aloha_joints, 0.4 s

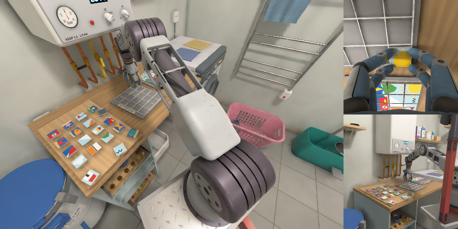R joints 2 64 51 -1 66 -28, 1051 -24 840, 0 -1 -100, 89 45 0, 28, tips 18 -21 147, 18 23 147, -18 23 147, -18 -24 147. Torso joints 376. Base. Camera 291 148 1345, 56 -35 -75, -53 -85 0
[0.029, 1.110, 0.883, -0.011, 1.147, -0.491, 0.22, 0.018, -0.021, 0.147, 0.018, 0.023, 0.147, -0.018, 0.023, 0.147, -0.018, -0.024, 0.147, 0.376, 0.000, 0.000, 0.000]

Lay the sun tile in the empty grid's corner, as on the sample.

[0.029, 1.117, 0.886, -0.011, 1.136, -0.491, 0.11, 0.018, -0.017, 0.145, 0.018, 0.014, 0.144, -0.018, 0.014, 0.144, -0.018, -0.014, 0.144, 0.376, 0.000, 0.000, 0.000]
